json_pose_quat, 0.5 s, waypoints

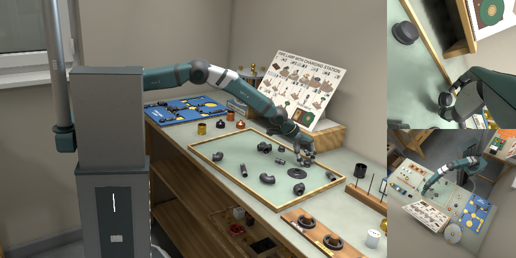R -72 -776 29, -43 -19 -88, 39 -92 0, 24, tips 15 19 124, 15 74 125, 6 43 75. Base. Camera -1307 -174 743, 91 -10 -41, -9 -100 3
{"arm": {"position": [-0.072, -0.776, 0.029], "rotation": [0.049, 0.951, 0.193, -0.237], "gripper": 0.024, "thumb": [0.015, 0.019, 0.124], "index": [0.015, 0.074, 0.125], "middle": [0.006, 0.043, 0.075]}, "base": [0.000, 0.000, 0.000]}

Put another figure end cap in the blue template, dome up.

{"arm": {"rotation": [0.050, 0.951, 0.192, -0.237], "gripper": 0.018, "thumb": [0.015, 0.023, 0.124], "index": [0.015, 0.070, 0.125]}}
